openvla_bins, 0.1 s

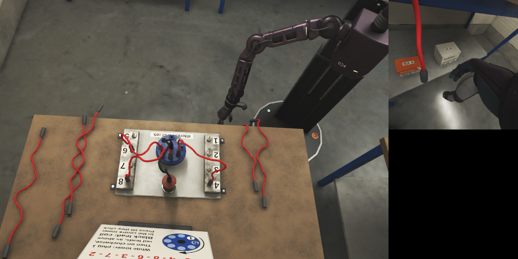R 181 -37 1620, 23 53 81, -84 54 -11, 33, tips 13 16 105, 20 62 106, 5 62 105, -8 34 56, -18 33 50. Base. Camera 2069, 8 -44 -90

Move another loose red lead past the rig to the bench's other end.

135 139 127 127 127 128 107 128 128 128 128 128 128 128 128 128 128 128 128 128 128 128 128 128 128
